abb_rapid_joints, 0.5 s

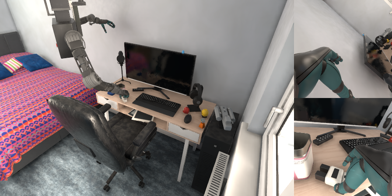R joints 9 49 -64 94 -20 -28 107, 404 -201 45, 9 35 -93, 99 -12 5, 37, tips 15 11 124, 15 82 125, 6 44 74, -10 40 66. L joints -60 70 76 139 91 -38 -10, 440 320 605, 54 -13 -83, -64 57 -51, 96, tips 15 12 123, 21 -106 124, 4 -106 125, -13 -107 122. Torso joints 597. Base. Camera -10 -1678 1023, 35 76 -55, 91 -41 1
T_ROB_R: MoveAbsJ [9.2,48.9,-64.1,94.0,-20.4,-28.0,107.3], vmax, fine, tool0;
T_ROB_R: g_MoveTo 36.8;
T_ROB_R: Set_thumb [15.0,11.0,124.2];
T_ROB_R: Set_index [15.4,81.9,125.1];
T_ROB_R: Set_middle [6.0,43.7,73.8];
T_ROB_R: Set_ring [-9.9,40.1,65.9];
T_ROB_L: MoveAbsJ [-59.7,69.9,75.7,139.1,90.5,-37.8,-10.2], vmax, fine, tool0;
T_ROB_L: g_MoveTo 96.0;
T_ROB_L: Set_thumb [15.0,12.0,123.1];
T_ROB_L: Set_index [21.1,-105.7,124.2];
T_ROB_L: Set_middle [4.0,-106.2,125.3];
T_ROB_L: Set_ring [-12.6,-106.9,121.5];
Set_torso [597.2];
Set_base [0.0,0.0,0.0];

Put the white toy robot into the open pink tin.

T_ROB_R: MoveAbsJ [-4.8,43.7,-41.2,81.9,-33.7,5.4,121.3], vmax, fine, tool0;
T_ROB_R: g_MoveTo 37.0;
T_ROB_R: Set_thumb [14.9,11.2,124.2];
T_ROB_R: Set_middle [6.0,43.0,73.2];
T_ROB_R: Set_ring [-9.9,40.1,65.6];
T_ROB_L: Set_thumb [15.0,11.9,123.1];
T_ROB_L: Set_index [21.1,-105.6,124.2];
